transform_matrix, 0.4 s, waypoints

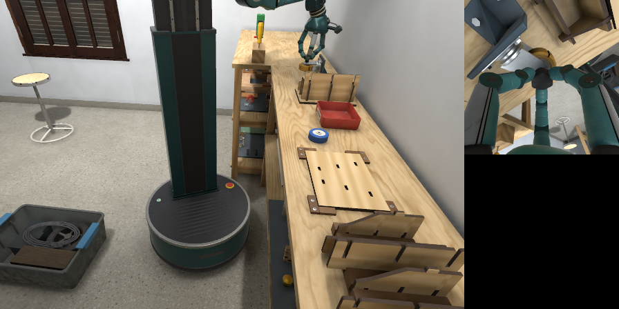R -1 497 952, 0 -14 -99, -3 -99 14, 22, tips 0 -19 152, 17 10 152, -17 10 152. Base. Camera 1006 -196 1244, -78 28 -56, 33 94 3
matrix: 1.000 -0.028 -0.002 -0.001 -0.028 -0.990 -0.138 0.497 0.002 0.138 -0.990 0.952; gripper: 0.022; thumb: 0.000 -0.019 0.152; index: 0.017 0.010 0.152; middle: -0.017 0.010 0.152
base: 0.000 0.000 0.000

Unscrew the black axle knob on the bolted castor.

matrix: 0.999 -0.032 -0.009 -0.001 -0.033 -0.990 -0.137 0.497 -0.005 0.138 -0.990 0.954; gripper: 0.014; thumb: 0.000 -0.020 0.152; index: 0.017 0.010 0.153; middle: -0.017 0.010 0.153
base: 0.000 0.000 -0.001
